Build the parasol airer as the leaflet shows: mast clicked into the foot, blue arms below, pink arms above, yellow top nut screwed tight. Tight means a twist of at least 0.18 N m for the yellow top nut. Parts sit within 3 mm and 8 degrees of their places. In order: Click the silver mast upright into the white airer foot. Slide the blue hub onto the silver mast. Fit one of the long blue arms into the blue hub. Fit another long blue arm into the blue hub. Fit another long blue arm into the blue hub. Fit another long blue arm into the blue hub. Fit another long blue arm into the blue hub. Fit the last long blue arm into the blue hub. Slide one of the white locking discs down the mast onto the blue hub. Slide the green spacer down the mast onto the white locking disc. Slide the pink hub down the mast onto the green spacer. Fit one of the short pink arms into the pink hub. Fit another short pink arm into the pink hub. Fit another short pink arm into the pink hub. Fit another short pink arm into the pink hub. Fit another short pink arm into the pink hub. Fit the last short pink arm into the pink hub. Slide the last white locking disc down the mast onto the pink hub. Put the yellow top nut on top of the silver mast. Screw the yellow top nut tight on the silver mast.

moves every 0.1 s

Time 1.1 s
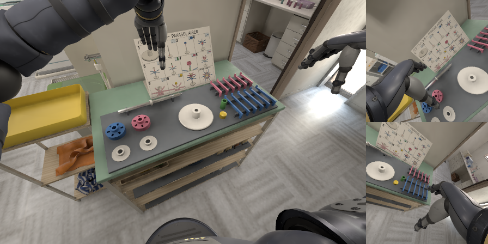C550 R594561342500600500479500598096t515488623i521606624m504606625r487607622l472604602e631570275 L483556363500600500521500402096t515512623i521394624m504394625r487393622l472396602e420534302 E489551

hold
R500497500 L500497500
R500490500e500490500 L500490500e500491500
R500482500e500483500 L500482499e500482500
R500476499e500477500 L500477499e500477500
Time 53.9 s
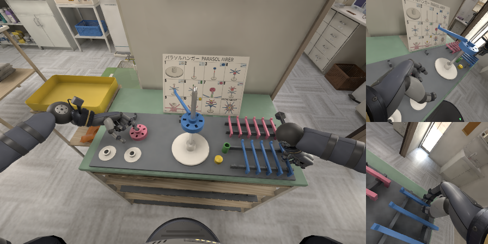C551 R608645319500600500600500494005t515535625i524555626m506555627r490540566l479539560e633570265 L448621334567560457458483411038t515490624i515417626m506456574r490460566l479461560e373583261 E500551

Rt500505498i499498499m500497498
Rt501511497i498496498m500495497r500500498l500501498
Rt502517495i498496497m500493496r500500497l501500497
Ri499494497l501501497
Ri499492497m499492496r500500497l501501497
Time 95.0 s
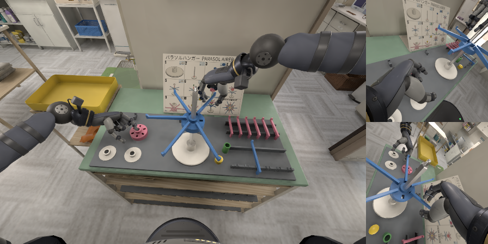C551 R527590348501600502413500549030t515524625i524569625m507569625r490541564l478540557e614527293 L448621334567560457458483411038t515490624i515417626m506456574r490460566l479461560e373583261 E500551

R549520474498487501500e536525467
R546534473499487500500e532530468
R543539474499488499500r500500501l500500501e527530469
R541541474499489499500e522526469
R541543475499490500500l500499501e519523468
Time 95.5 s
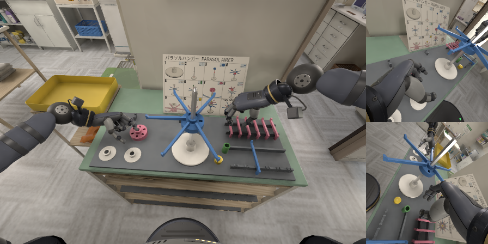C551 R551607334500600500404500528030t515524625i524569625m507570625r490540566l478540559e630542275 L448621334567560457458482411038t515490624i515417626m506456574r490460566l479461560e373583261 E500551

R540544475500490500500l501499501e514521472
R539544476500490499500
R537543477500490499500
R534540479500491500500
R525530485500493500500
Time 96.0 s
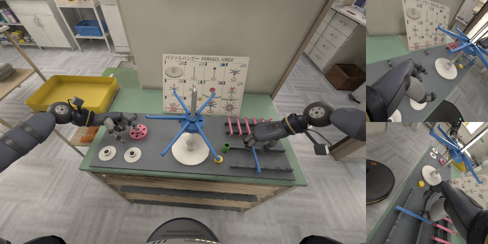C551 R572630321500600500401500510030t515524625i524569625m507570625r490540566l479539560e636552262 L448621334567561457458483411038t515490624i515417626m506456574r490460566l479461560e373583261 E500551

R516519491500495499500
R507509496
hold
hold
hold
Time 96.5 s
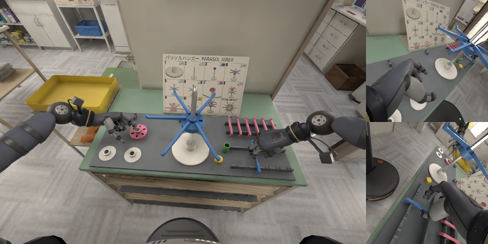C551 R576635319500600500400500506030t515524625i524569625m507570625r490540566l479539560e637553260 L448621334567560457458482411038t515490624i515417626m506456574r490460566l479461560e373583261 E500551

R500508500t500505500i500497501m500495500
R500516500t500506500i500496501
R499520500t500506500i500495500m500494500
R499519500t500505500i500493500m500494500
R500514500t500505500i500493500m500494500
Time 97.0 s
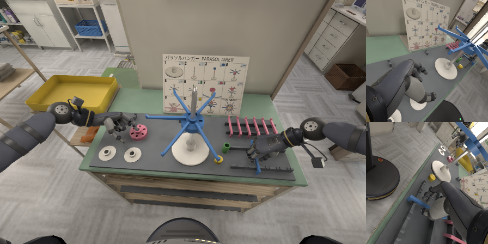C551 R576644319500600500400500506016t515531625i524562626m507562626r490540566l479539560e636555263 L448621334567561457458482411038t515490624i515417626m506456574r490460566l479461560e373583261 E500551

R500508499t500505500i500494500m500494500e498500506
R500504499t500505500i499493500m500494500
Rt500505500i500493500m500494500
Rt500506500i500493500m500494500
Rt500504499i499497499m499498499
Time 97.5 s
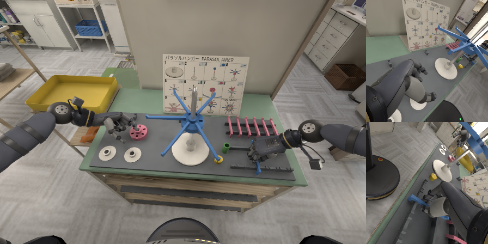C551 R576645319500600500400500506005t515535626i525555627m507555627r490540566l479539560e635555264 L448621334567561457458483411038t515490624i515417626m506456574r490460566l479461560e373583261 E500551

Rt501510496i498495497m499497497r500500498l500500498
Rt501516494i498493496m499494496r500500497l500500497
Rt501516494l501500497
Ri498491497m500493497r500500497l501500497
Rr500500497
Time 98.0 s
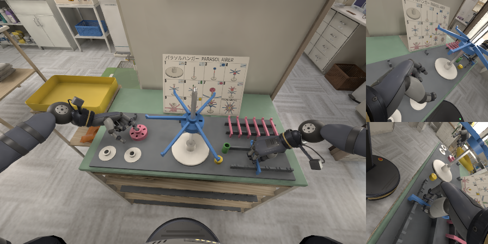C551 R576645319500600500400500506003t515537624i524555626m506555625r490540563l479539557e635555264 L448621334567560457458482411038t515490624i515417626m506456574r490460566l479461560e373583261 E500551

R500498500l500500498
R500489500r500500497l500500498
R500479500
R500474500t502515495r500500497l500501498
R500475500
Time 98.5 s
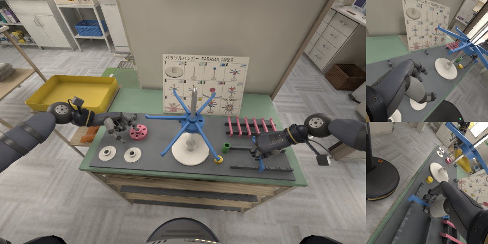C551 R576636319500600501400500506003t515537624i524555626m507555625r491540559l479540553e636553261 L448621334567560457458483411038t515490624i515417626m506456574r490460566l479461560e373583261 E500551

R500485500
Rr499501498l500501499
hold
hold
R497494502499503501500r500502499l500501499
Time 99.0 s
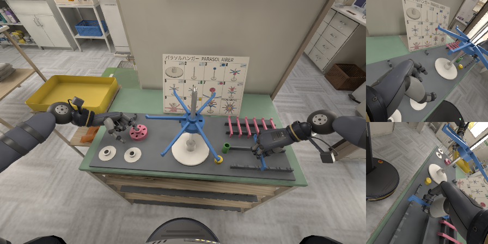C551 R576634319500600500400500506003t515537624i524555626m507555625r490541557l478541552e637553260 L448621334567560457458482411038t515490624i515417626m506456574r490460566l479461560e373583261 E500551

R492488504499507501500
R485478508500514500500
R478470511500520500500
R474465513500524500500
R472464513500525500500e498488504
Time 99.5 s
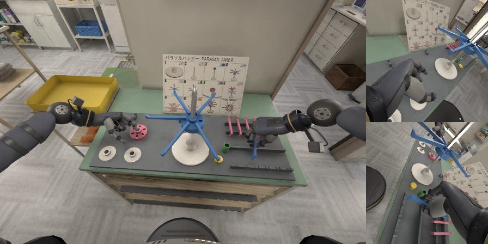C551 R566620324500600500408500539003t515537624i524555626m507555625r490543556l478542551e637550259 L448621334567561457458482411038t515490624i515417626m506456574r490460566l479461560e373583261 E500551

R471463514501526500500
R471464514500527500500
R470465514500528501500
R470466513500529501500
R469468513500529501500
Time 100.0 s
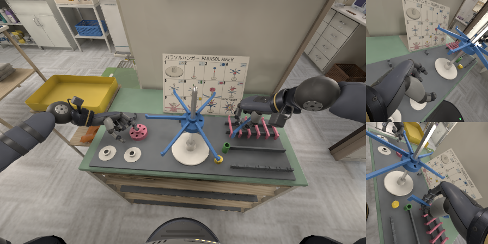C551 R550600332500600500438500579003t515537624i524555626m507555625r490543556l478542551e633541269 L448621334567561457458482411038t515490624i515417626m506456574r490460566l479461560e373583261 E500551

R468470512500530500500
R467474510500532500500
R466480507500533501500e460470546
R467491504501532500500e455473546
R471501502501530499500e452480543
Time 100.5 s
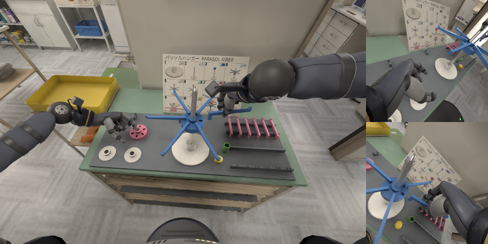C551 R532591336501600501492499600003t515537624i524555626m507555625r490543556l478542551e615527292 L448621334567561457458483411038t515490624i515417626m506456574r490460566l479461560e373583261 E500551

R478507500501523500500
R486507499502514500500
R495504499502506499500
R500501499
hold
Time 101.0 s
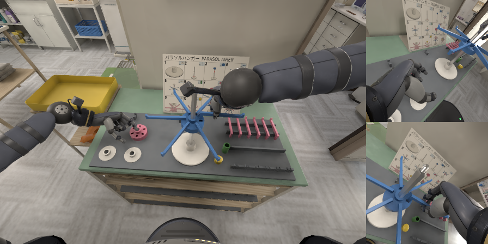C551 R527593336502600503510497599003t515537624i524555626m507555625r490543556l478542551e602525302 L448621334567561457458482411038t515490624i515417626m506456574r490460566l479461560e373583261 E500551

hold
R500502499499501500500
R500504499
R501504499
R501504499
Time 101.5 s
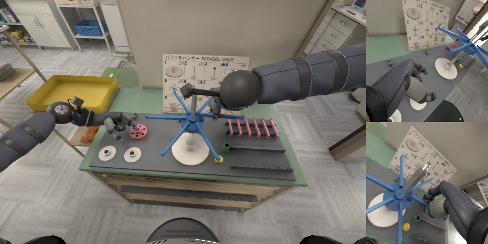C551 R527594335502600502511498599003t515537624i524555626m507555625r490543556l478542551e602525302 L448621334567560457458482411038t515490624i515417626m506456574r490460566l479461560e373583261 E500551

R500504500
R500505500
R500505500
R500505500
R500503500
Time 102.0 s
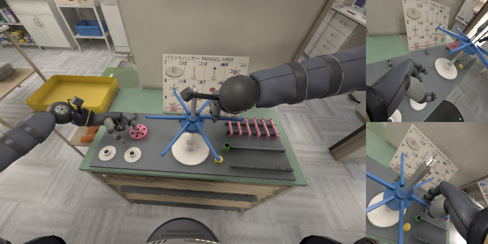C551 R527597335502600502511498599003t515537624i524555626m507555625r490543556l478542551e602527303 L448621334567560457458482411038t515490624i515417626m506456574r490460566l479461560e373583261 E500551

hold
Rt503515495
hold
hold
R499501500500499499500
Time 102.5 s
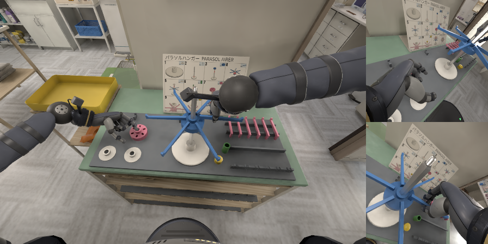C551 R527597335502600502511498599003t516537624i524555626m507555625r490543556l478542551e602527303 L448621334567560457458482411038t515490624i515417626m506456574r490460566l479461560e373583261 E500551

R499503501500499498500
R499505501
R500506500
R500506500
R501506500500500501500
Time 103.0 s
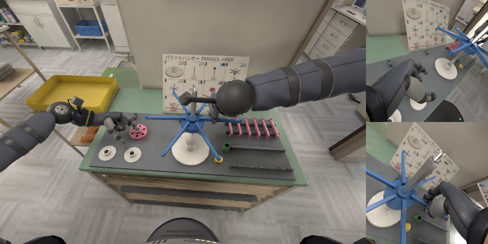C551 R527600335504600502510497599003t515537624i524555626m507555625r490543556l478542551e600528304 L448621334567561457458482411038t515490624i515417626m506456574r490460566l479461560e373583261 E500551

hold
hold
hold
Rt501508497i499496498m499496498 L493503499502500501500
R500499500t500499500i500499500m500499500 L483507499503498502500
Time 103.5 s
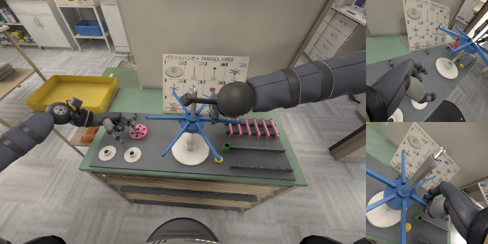C551 R527600335503600502510498599004t515536624i524555626m507555626r490543556l478542551e601529304 L446622334566562458459484410038t515490624i515417626m506456574r490460566l479461560e372583260 E500551

Rt500498500i500502500m500502500 L469514497505496502500
Rt500498500i500503500m500503500 L457520496508495503500
R499498499t500497500i500504500m500504500 L449524496509495504500
R500496499t500493500i500509500m500508500r500499502l500499501 L447525496508495505500
R502487500t500486500i500516500m500515500r500497503l501497503 L449525496508495505500
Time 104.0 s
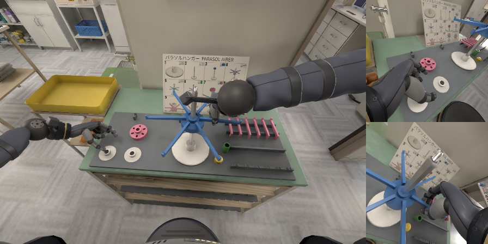C551 R527599335503600502510498599017t515530625i524562626m507562626r490542557l478541552e601529304 L421634333565571473468494405038t515490624i515417626m506456574r490460566l479461560e368578249 E500551

R508477501500499502500t500479500i499519500m500521500r500498506l500498505e513488486 L454523496508495505500
R527476502500497509500i500518500m500518500r500499504l500499503e543499464 L466518496506496504500
R548483501501495515500i500511499r500500503l500500502e570519439 L479511497504497503500
R560497499501493519500r500500502l501500502e574536421 L492504499
R560511496500493520500t500499500r500500502
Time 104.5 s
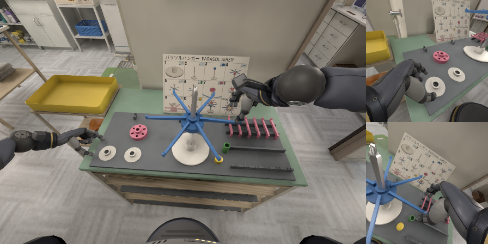C551 R547592336480598502502499600056t515511625i524582625m507583626r490540563l479539556e626534280 L407641332562576483473500404038t515490624i515417626m506456574r490460566l479461560e366576244 E500551

R546529495499493520500r500500502 L501500500
R531545496499493520500r500500502l500500502
R517556499499494518500r500500502
R508561501499495517500r500500502l500500502
R502558502499495514500
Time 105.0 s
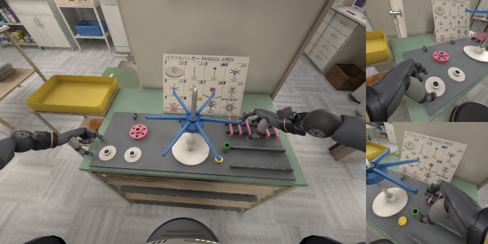C551 R558618334448585495490500600057t515511625i524582625m507583626r490540566l479539559e638551257 L408641332562576483473500404038t515490624i515417626m506456574r490460566l479461560e366576244 E500551

R498550502498495512500
R495542501498496511500
R496532501499498508500e494513515
R498521502500499504500
R500509501
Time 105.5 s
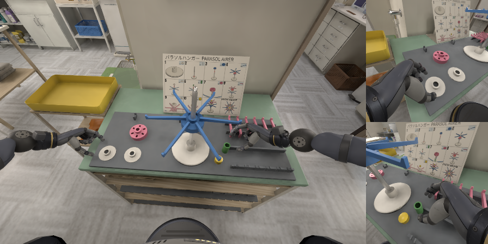C551 R556635335437577490485500599057t515511625i524582625m507583626r490540566l479539559e635557264 L408641332562576483473500404038t515490624i515417626m506456574r490460566l479461560e366576244 E500551

hold
R500499500
hold
R500500500500500501500
R500500500t500496500i499505501m499491496
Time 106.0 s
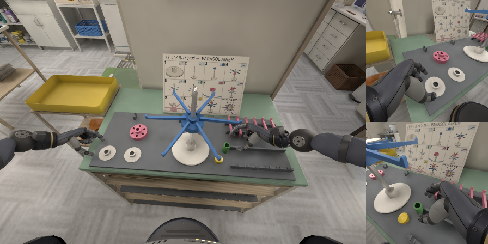C551 R556635335436576490485500599057t515511625i524583625m507582626r490540566l479539559e635558264 L408641332562576483473500404038t515490624i515417626m506456574r490460566l479461560e367576244 E500551

Rt500488500i496514501m498476485
Rt500481499i494520499m499463463
Rt500481498i494516498m500472457
Ri495510497m501486469
Ri497504499m501497487
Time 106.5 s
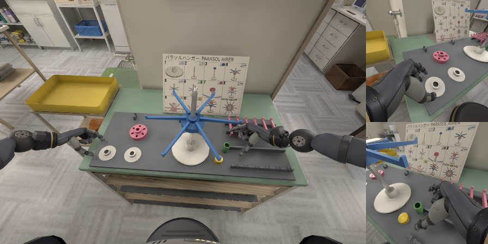C551 R556635335436576490485500599070t515489623i516605624m506544579r490540566l479539559e635558264 L408641332562576483473500404038t515490624i515417626m506456574r490460566l479461560e366576244 E500551

Rm501499494
hold
Rm500500497
hold
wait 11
L506507498t500494500i500504500
